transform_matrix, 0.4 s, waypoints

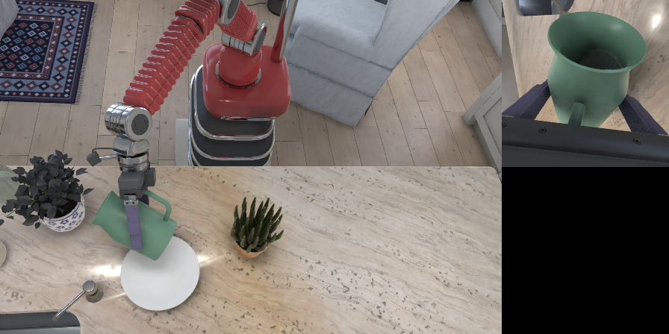R 750 -307 1047, 59 6 -80, -81 7 -59, 109. Camera 1164 -205 2032, -51 16 -85, 8 99 13
matrix: -0.023 -0.805 0.593 0.750 -0.995 0.073 0.061 -0.307 -0.092 -0.589 -0.803 1.047; gripper: 0.109

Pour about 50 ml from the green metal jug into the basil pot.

matrix: -0.023 -0.805 0.593 0.749 -0.995 0.073 0.061 -0.308 -0.093 -0.589 -0.803 1.047; gripper: 0.100
